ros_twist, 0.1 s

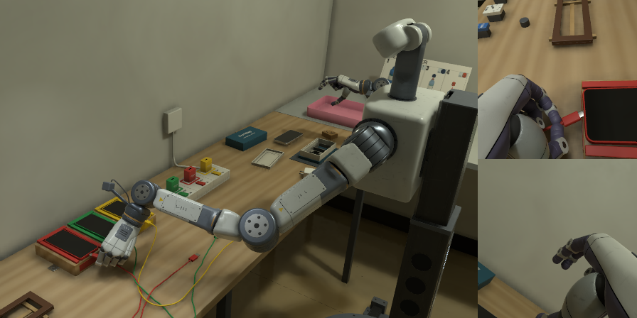R 458 -521 221, 70 11 -70, 70 10 71, 69, tips 15 5 124, 23 88 126, 6 89 125, -10 40 66, -22 40 59. L 614 636 24, 45 8 -89, 34 -94 9, 0, tips 18 -39 106, 20 -51 107, 7 -44 64, -10 -41 57, -22 -41 51. Base. Camera -246 1421 894, 45 -78 -44, -85 -52 5

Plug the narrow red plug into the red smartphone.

right_twist: {linear: {x: 0.000, y: 0.000, z: 0.000}, angular: {x: 0.00, y: 0.00, z: 0.00}}
right_gripper: {position: 0.068}
right_thumb: {thumb_x: 0.000, thumb_y: 0.000, thumb_z: 0.000}
right_index: {index_x: 0.000, index_y: 0.000, index_z: 0.000}
right_middle: {middle_x: 0.000, middle_y: 0.000, middle_z: 0.000}
right_ring: {ring_x: 0.000, ring_y: 0.000, ring_z: 0.000}
right_little: {little_x: 0.000, little_y: 0.000, little_z: 0.000}
left_twist: {linear: {x: 0.000, y: 0.000, z: 0.000}, angular: {x: 0.00, y: 0.00, z: 0.00}}
left_gripper: {position: 0.000}
left_thumb: {thumb_x: 0.000, thumb_y: -0.011, thumb_z: -0.013}
left_index: {index_x: 0.000, index_y: 0.000, index_z: 0.000}
left_middle: {middle_x: 0.000, middle_y: 0.000, middle_z: 0.000}
left_ring: {ring_x: 0.002, ring_y: -0.010, ring_z: -0.014}
left_little: {little_x: -0.003, little_y: -0.010, little_z: -0.006}
cmd_vel: {linear: {x: 0.000, y: 0.000}, angular: {z: 0.00}}
